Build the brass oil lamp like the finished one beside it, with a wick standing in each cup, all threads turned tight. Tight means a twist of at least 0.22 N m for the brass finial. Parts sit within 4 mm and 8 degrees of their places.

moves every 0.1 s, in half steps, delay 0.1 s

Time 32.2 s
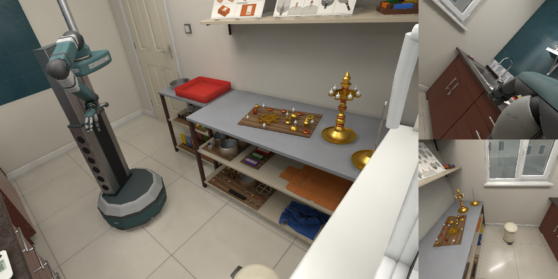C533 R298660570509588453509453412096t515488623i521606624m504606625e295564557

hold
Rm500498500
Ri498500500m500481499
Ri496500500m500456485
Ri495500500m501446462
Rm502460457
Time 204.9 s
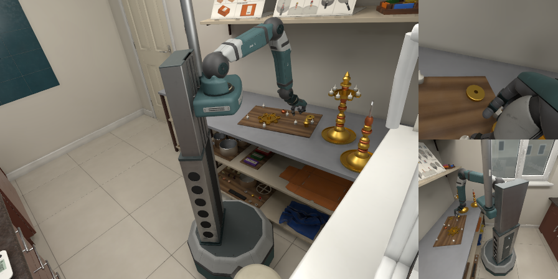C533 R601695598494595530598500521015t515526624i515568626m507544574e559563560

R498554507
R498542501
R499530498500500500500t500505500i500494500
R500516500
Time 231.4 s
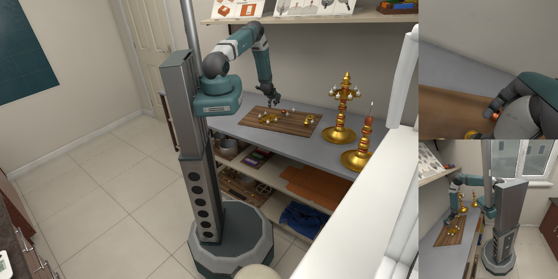C533 R577692634485595527588500548015t515525624i515568626m506543574e542560578

R589484459500518500500
R582484462500516500500
R565488470500512500500
R545492480499508498500
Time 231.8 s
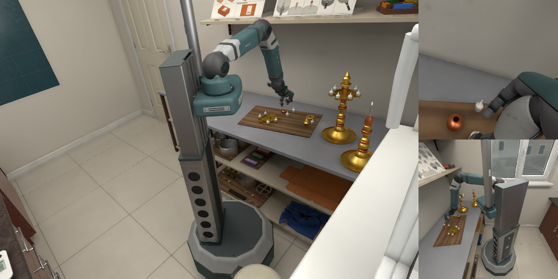C533 R594689627488595529593500538015t515525624i515568626m506543574e548560572

R525496487
hold
R503498498
hold
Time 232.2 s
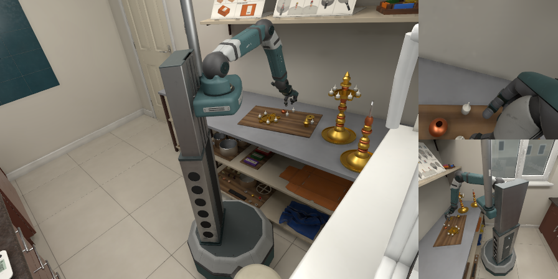C533 R597688625489595529593500537015t515525624i515568626m506543574e550560570

hold
hold
R498512504
R496526511500498500500
R493544515
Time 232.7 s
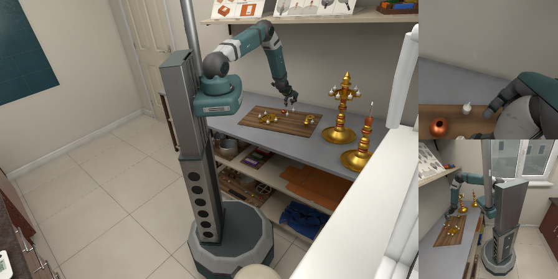C533 R597691627488595528593500537015t515525624i515568626m506543574e550562571

R493558515500498500500
R493562510
R496556505
R500542503502500499500
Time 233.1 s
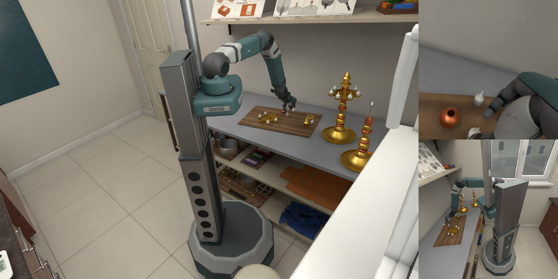C533 R595703629488595528592501538015t515525624i515568626m506543574e550574573

R500528500t500505500i500494500
R500516500
Rt500505500i501494500
Rt500505500i501493500
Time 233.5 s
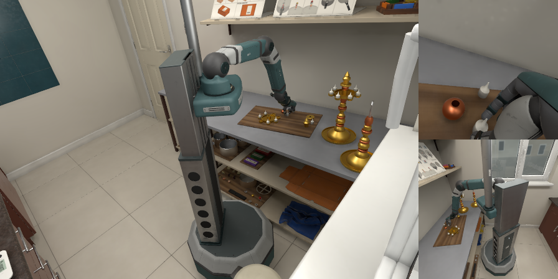C533 R595707629488595529592500538008t515530624i515563626m506543574e550579573

R499500498i501494500
Rt500503499i500496498
Rt501507498i501493497m500500497
R500500500
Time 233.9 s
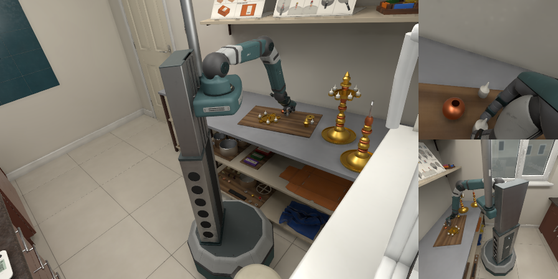C533 R595707629488595529592500538006t515530625i516560625m506544573e550579573

R500492500t501509498i501493498m501500497
R499482498t500508498m501500497
R493464498
R483450497500498500500m500500497
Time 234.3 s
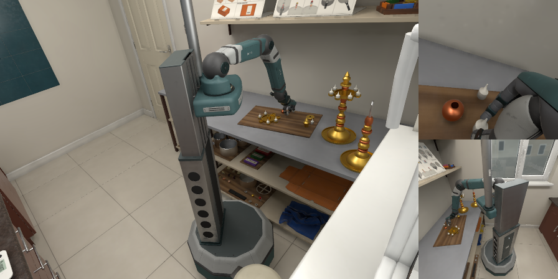C533 R595703629488595529592500538006t515531625i516560625m507544569e549575573

R462450493500496500500
R446458488500494500500m500500497
R448474486498494501500
R458488491498496501500
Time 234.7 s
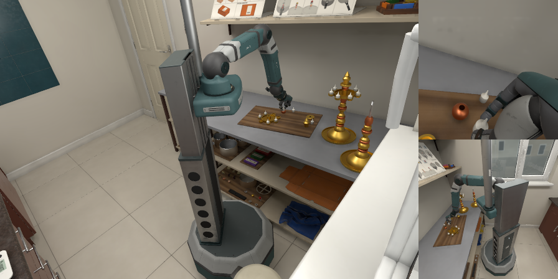C533 R584694626487595528591500542006t515531625i516560625m507544566e547563574

R478496497t501507498m500501498
hold
R498500501
hold
R497502500
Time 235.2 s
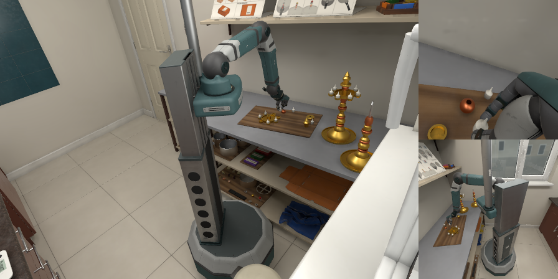C533 R583694626487595528591500542006t515531624i516560625m507545564e546562575

R492512496500498500500
R485522493
R484536495
R485544493
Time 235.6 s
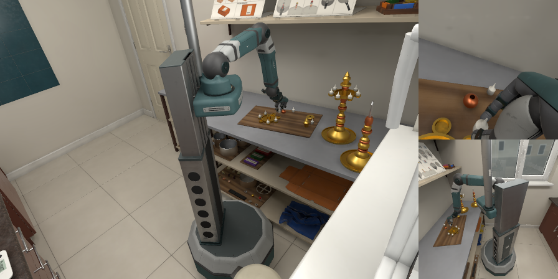C533 R580699625486595528590500543006t515531624i516560625m507545564e546565576

R492538496
R496528498t501506499i501494499
R499516498t500502500i500498500
R500506500t500499500i500501500
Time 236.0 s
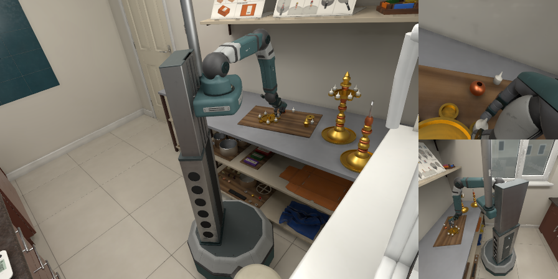C533 R579705624486595528590500543007t515531625i516561626m507545564e546571576

Rt500497500i500503500
Rt500495499i500505499
Rt500494499i500506499m500500502
Rt500495500i500504500m500497505
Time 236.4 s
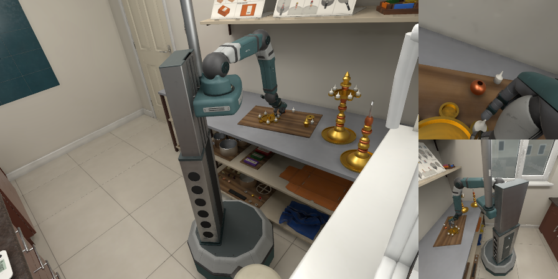C533 R579705624486595528590500543014t515526624i516566625m507545565e546572576

R500498500t500499500m500498505
R500494500m499500506
R500486500m499500503
R500472500m500500502
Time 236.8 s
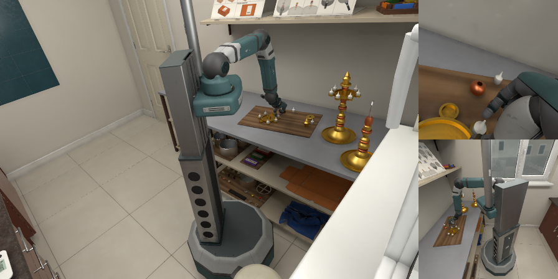C533 R579704624486595528590500543015t515525624i516568626m506543572e546570576

R503458500m500500502
R514452505
R531454512500502500500m500501502
R553466521500504500500
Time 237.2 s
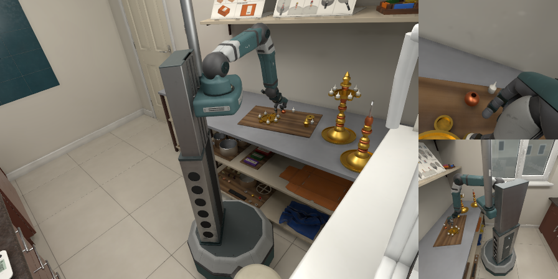C533 R582695626487595528590500543015t515525624i516568626m506543573e546562575

R570476528500506500500
R583482531500506500500
R585482532500506500500
R577484527500506500500
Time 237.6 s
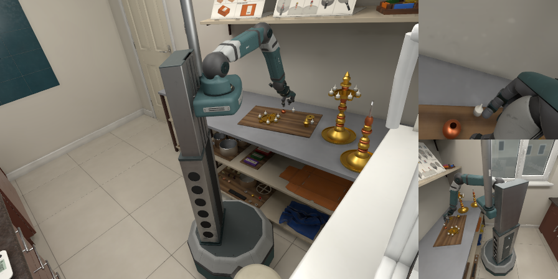C533 R598690632488595528592500539015t515525624i516568626m506544574e549565572

R568486525502506499500
R551490515
R534492509
R515496504
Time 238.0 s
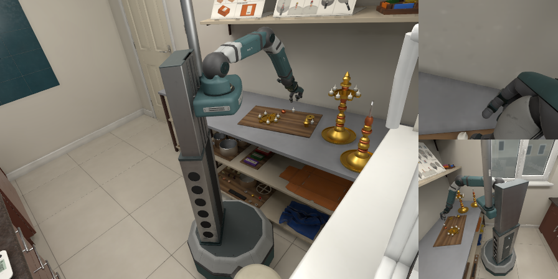C533 R610688637489595529593500536015t515525624i516568626m506544574e551569571

R504500499500500500500
hold
hold
R499510506
R496524511
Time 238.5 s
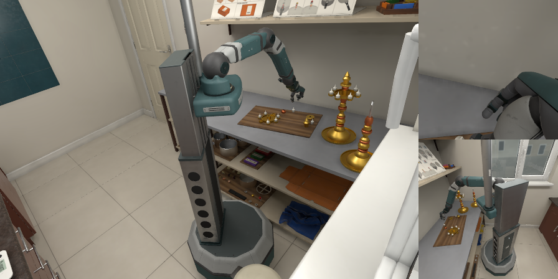C533 R610689637489595529593500536015t515525624i516568626m506544574e551570571

R493544515500498500500
R492558516500496500500
R493562510
R496556505
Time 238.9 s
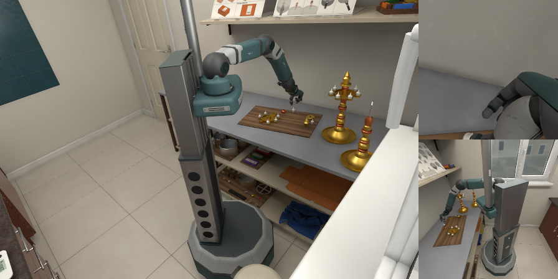C533 R609698640488595528593500538015t515525624i516568626m506544574e550582572

R498542501
R500530500t500504501i500494500
R502516499
R502506499t500504500i500494499
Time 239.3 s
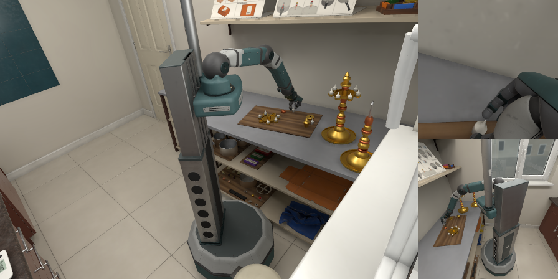C533 R608707641488595528593500538012t515527625i516565626m506544574e549590572

R500502500t500506500i500493500
Rt500506500
Rt500502499i500498499
Rt500505498i501495497m500500498
